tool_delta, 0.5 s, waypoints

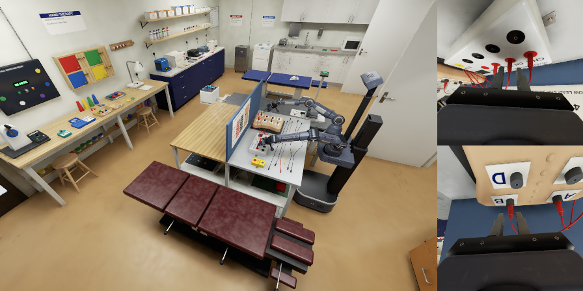R 551 1131 1996, -62 72 30, -42 1 -91, 26. L 409 1164 1408, -29 73 62, -91 -1 -41, 26. Base. Camera 1270, -1 64 77, 100 2 0

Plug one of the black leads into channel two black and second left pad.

R547475400500532440500 L520518392500549534500 B500500500
